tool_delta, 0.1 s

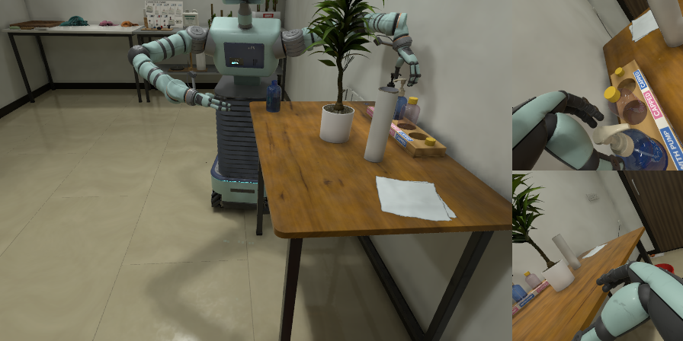R -103 377 1168, 94 21 26, 27 0 -96, 81, tips 13 -7 104, 18 86 105, 3 85 105. L 535 280 1161, 0 100 0, -46 0 89, 50, tips 13 -8 105, 20 -71 105, 5 -70 105. Base. Camera 1180, 1 49 87, 100 -2 0

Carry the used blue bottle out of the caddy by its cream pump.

R500500500500500500500t500499500i500500500m500499500 L500500520500500500491t500495500i500505500m500505500 B500500500
